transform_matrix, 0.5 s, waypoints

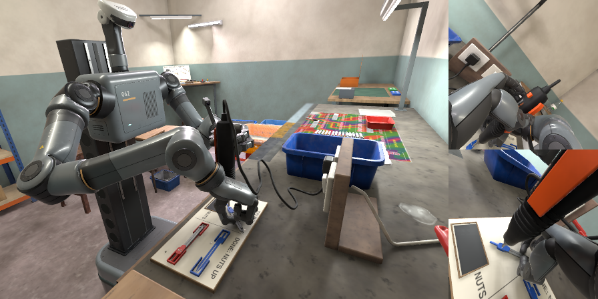R 644 -266 12, -1 -1 -100, 84 54 -2, 0, tips 17 34 108, 24 53 109, 6 45 63, -13 39 58. L 599 -225 193, 14 -99 1, -99 -14 -5, 37, tips 18 -20 124, 26 -74 125, 6 -74 124, -13 -37 60. Base. Camera 816 -664 370, -42 83 -37, 90 43 -5
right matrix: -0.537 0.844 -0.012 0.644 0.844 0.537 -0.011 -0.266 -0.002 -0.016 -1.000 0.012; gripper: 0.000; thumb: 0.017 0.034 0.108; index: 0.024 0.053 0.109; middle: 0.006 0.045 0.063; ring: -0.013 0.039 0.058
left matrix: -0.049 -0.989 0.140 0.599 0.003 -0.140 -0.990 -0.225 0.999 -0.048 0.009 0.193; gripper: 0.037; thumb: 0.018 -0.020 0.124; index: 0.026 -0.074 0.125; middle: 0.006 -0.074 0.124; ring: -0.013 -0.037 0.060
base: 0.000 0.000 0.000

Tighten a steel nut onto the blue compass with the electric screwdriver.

right matrix: -0.537 0.844 -0.012 0.643 0.844 0.537 -0.011 -0.266 -0.003 -0.016 -1.000 0.012; thumb: 0.018 0.042 0.104; index: 0.024 0.046 0.104; ring: -0.013 0.040 0.058
left matrix: -0.050 -0.989 0.139 0.599 0.004 -0.140 -0.990 -0.225 0.999 -0.049 0.011 0.194; gripper: 0.022; thumb: 0.023 -0.057 0.112; index: 0.024 -0.056 0.120; middle: 0.006 -0.057 0.118
